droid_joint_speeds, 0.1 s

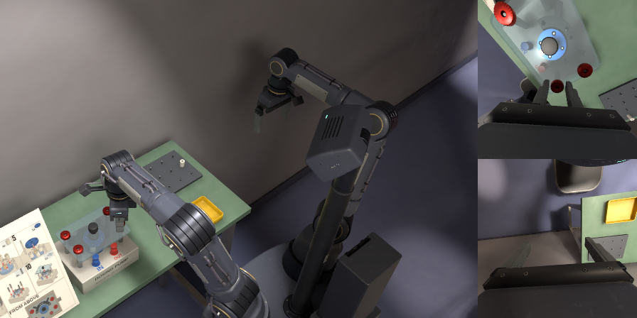R joints -27 6 -15 84 -18 95 11, 396 -243 256, 0 0 -100, 0 100 0, 110. L joints 13 10 12 95 -23 77 -121, 417 303 145, -1 0 -100, 81 -58 -1, 32. Torso joints 433. Base. Camera -464 889 1479, 46 -54 -71, -67 -73 12

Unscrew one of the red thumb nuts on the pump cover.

[0.00, 0.00, 0.00, 0.00, 0.00, 0.00, 0.00, 0.00, 0.12, -0.03, 0.15, 0.05, -0.07, -0.07, -1.82, 1.00, 0.000, 0.000, 0.000, 0.00]
